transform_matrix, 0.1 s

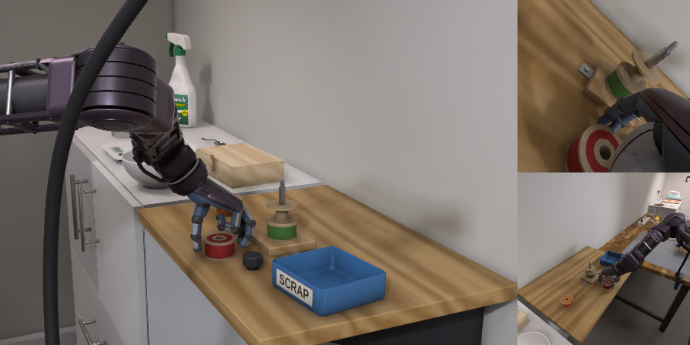R 492 -113 20, 1 -1 -100, 100 3 1, 61, tips 12 2 105, 20 76 105, 5 76 105, -9 34 52, -18 34 47. Base. Camera 227 -1186 439, 28 92 -26, 96 -29 0
matrix: -0.031 1.000 0.006 0.492 0.999 0.031 -0.007 -0.113 -0.007 0.006 -1.000 0.020; gripper: 0.061; thumb: 0.012 0.002 0.105; index: 0.020 0.076 0.105; middle: 0.005 0.076 0.105; ring: -0.009 0.034 0.052; little: -0.018 0.034 0.047
base: 0.000 0.000 0.000

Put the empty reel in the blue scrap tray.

matrix: -0.031 1.000 0.006 0.492 0.999 0.031 -0.007 -0.114 -0.007 0.006 -1.000 0.045; ring: -0.009 0.034 0.054; little: -0.018 0.034 0.048
